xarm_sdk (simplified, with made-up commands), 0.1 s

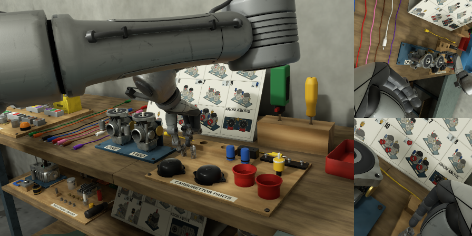R 636 -104 864, 0 0 -100, 100 0 0, 12, tips 15 31 134, 16 70 135, 7 47 80, -11 43 71. L 576 361 1089, -58 -80 18, -27 39 88, 22, tips 15 -31 134, 25 -69 136, 6 -70 135, -11 -70 131. Base. Camera -33 -636 1204, 74 60 -30, 61 -79 -8
right.set_servo_cartesian([635.8, -103.7, 863.6, -180.0, 0.0, 89.8])
right.set_gripper_position(96)
right.move_thumb(15.2, 30.6, 134.4)
right.move_index(16.4, 69.8, 135.3)
right.move_middle(6.8, 47.2, 79.8)
right.move_ring(-10.6, 43.2, 71.2)
left.set_servo_cartesian([575.7, 361.1, 1088.9, 78.5, -26.0, -30.7])
left.set_gripper_position(180)
left.move_thumb(15.4, -31.4, 134.4)
left.move_index(24.8, -69.0, 135.6)
left.move_middle(6.3, -70.0, 135.4)
left.move_ring(-11.2, -70.2, 131.3)
base.move(0.0, 0.0, 0.0)

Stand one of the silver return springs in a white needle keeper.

right.set_servo_cartesian([635.9, -103.7, 863.8, -180.0, -0.1, 89.8])
right.set_gripper_position(52)
right.move_thumb(16.2, 35.6, 134.4)
right.move_index(16.3, 66.3, 135.3)
right.move_middle(6.8, 47.1, 79.6)
right.move_ring(-10.6, 43.3, 70.6)
left.set_servo_cartesian([576.0, 361.0, 1088.8, 78.5, -26.0, -30.7])
left.set_gripper_position(181)
left.move_thumb(15.5, -31.8, 135.2)
left.move_index(24.8, -69.2, 135.6)
left.move_ring(-11.2, -70.5, 131.3)
base.move(0.0, 0.2, 0.0)
